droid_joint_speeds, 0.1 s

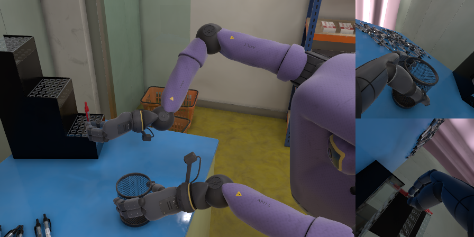R joints -53 124 31 97 -21 -57 48, 683 -499 114, 61 -79 1, 79 61 -1, 6, tips 17 28 106, 26 49 106, 7 49 106. L joints 83 -13 -88 57 4 -40 150, 657 -233 65, 29 -87 -40, -95 -32 0, 78, tips 17 8 105, 26 -86 107, 7 -86 107. Torso joints 209. Camera 824 306 607, -40 -76 -51, -89 46 0

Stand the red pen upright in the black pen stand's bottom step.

[-0.08, 0.04, 0.01, -0.06, -0.03, -0.02, 0.06, 1.00, 0.000, 0.000, 0.000, 0.000, 0.000, 0.000, 0.000, 0.000, 0.000, 0.00, 0.00, 0.00, 0.00, 0.00, 0.00, 0.00, 0.24, 0.000, 0.000, 0.000, 0.000, 0.000, 0.000, 0.000, 0.000, 0.000, 0.000]
